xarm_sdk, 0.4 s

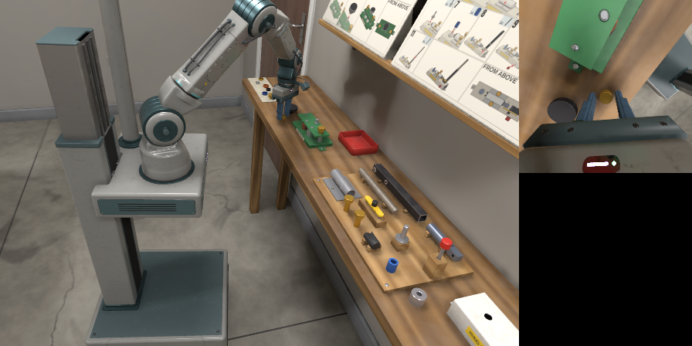R 455 351 27, -1 -2 -100, -68 -73 1, 36. Base. Camera 249 -942 679, 8 81 -58, 100 -6 6
arm.set_servo_cartesian([454.5, 350.9, 27.1, 179.2, -0.4, -42.9])
arm.set_gripper_position(275)
base.move(0.0, 0.0, 0.0)

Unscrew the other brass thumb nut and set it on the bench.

arm.set_servo_cartesian([459.0, 342.5, 64.8, 179.8, -0.6, -79.2])
